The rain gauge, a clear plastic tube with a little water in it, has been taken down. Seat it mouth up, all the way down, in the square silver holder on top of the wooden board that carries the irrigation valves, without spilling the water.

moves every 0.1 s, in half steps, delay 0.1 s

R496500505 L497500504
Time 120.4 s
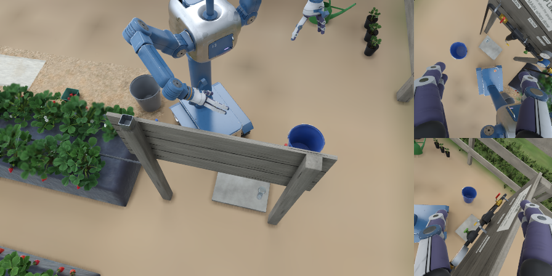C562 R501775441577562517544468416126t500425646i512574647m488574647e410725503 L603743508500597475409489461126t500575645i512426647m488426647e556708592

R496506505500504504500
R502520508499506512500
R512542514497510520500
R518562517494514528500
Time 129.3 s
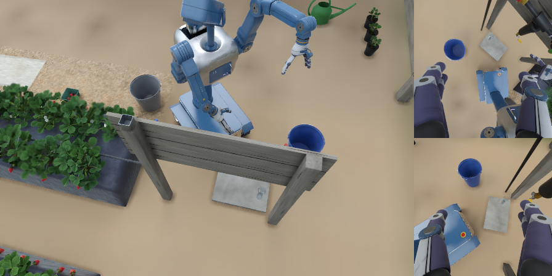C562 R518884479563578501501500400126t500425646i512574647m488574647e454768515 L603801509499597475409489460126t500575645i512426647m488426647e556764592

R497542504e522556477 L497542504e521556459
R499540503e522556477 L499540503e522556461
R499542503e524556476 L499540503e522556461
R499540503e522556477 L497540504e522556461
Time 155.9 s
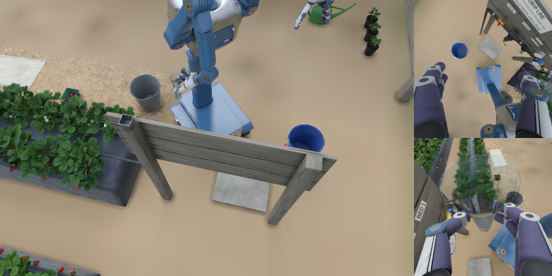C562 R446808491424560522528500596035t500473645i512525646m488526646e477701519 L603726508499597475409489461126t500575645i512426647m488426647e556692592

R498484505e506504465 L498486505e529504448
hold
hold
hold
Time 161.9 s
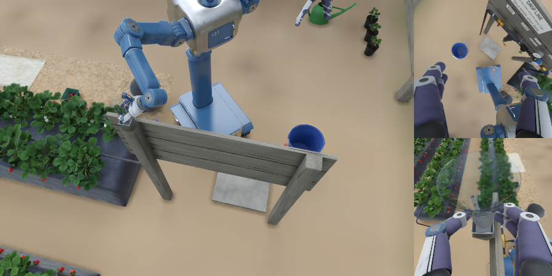C562 R395770424424563513517500599036t500473645i512524646m488526646e404717493 L604723509499597475409489461126t500575645i512426647m488426647e556688592

Rt500495500i500505500m500505500
R496494509t500483500i500519500m500517500
R508488507t500473500i500528500m500527500
R525482505t500473500i500529500m500528500
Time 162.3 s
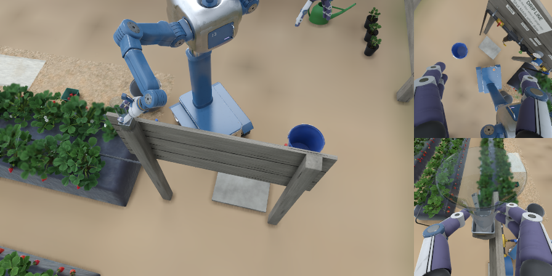C562 R395770424424563514517500599049t500466646i512531646m488533646e404717493 L603723508499597475409489461126t500575645i512426647m488426647e556689592

R546478501t500481500
R561474495
R570470492
R578466493
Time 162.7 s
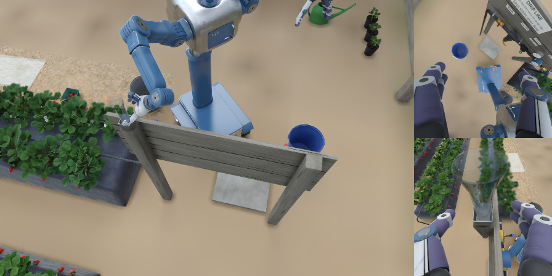C562 R405766422424563514517500598103t500439646i512559647m488559647e415712492 L603723509499597475409489461126t500575645i512426647m488426647e556688592

R571468494i500501500
R559474496
R543480500
R528486501
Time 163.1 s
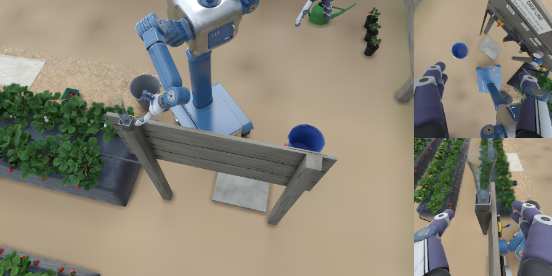C562 R421760419424563514517499598105t500438646i512560646m488560647e432707490 L604723509499597475409489461126t500575645i512426647m488426647e556688592

R509492504
R498496505
hold
hold
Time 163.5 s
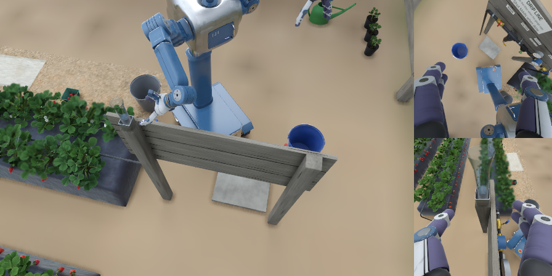C562 R425758419424563514517499599105t500438646i512560646m488560647e436707490 L603723508499597475409489461126t500575645i512426647m488426647e556688592

hold
hold
hold
hold
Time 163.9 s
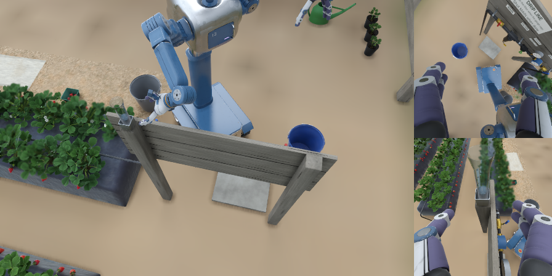C562 R425758419424563514517499599105t500438646i512560646m488560647e436707490 L603723509499597475409489461126t500575645i512426647m488426647e556688592

hold
hold
hold
hold
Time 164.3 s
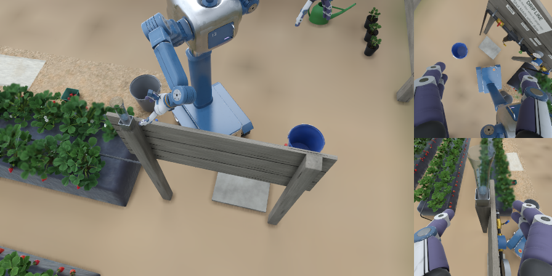C562 R425758419424563514517499598105t500438646i512560646m488560647e436707490 L603723508499597475409489461126t500575645i512426647m488426647e556689592

hold
hold
hold
hold
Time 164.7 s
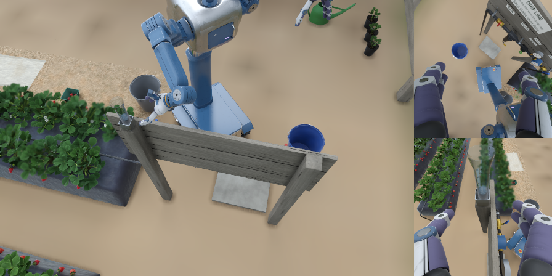C562 R425758419424563514517499598105t500438646i512560646m488560647e436707490 L603723508499597475409489461126t500575645i512426647m488426647e556689592

hold
hold
hold
hold
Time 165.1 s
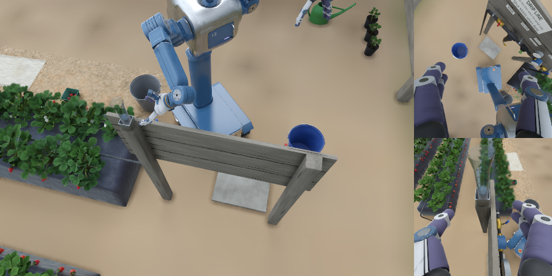C562 R425758419424563514517499598105t500438646i512560646m488560647e436707490 L603723508499597475409489461126t500575645i512426647m488426647e556689592

done
